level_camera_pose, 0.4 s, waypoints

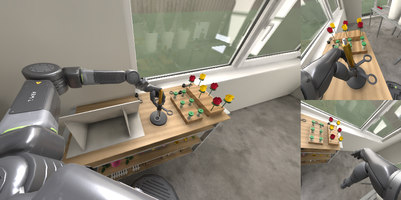R 475 202 99, 0 100 0, 32 0 95, 96, tips 15 -12 123, 21 106 124, 4 106 125, -13 107 122, -28 104 102. L 51 434 401, 25 89 -37, -84 1 -55, 21, tips 16 -29 124, 23 -66 125, 6 -66 125, -10 -42 56, -22 -42 51. Base. Head 18 45. Camera 590, 0 71 71, 100 0 0
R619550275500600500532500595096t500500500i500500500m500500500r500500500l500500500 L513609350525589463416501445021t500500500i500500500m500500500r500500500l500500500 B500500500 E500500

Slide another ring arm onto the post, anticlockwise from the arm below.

L513609350525589463417501445028t500504500i500497500m500496500l501500500
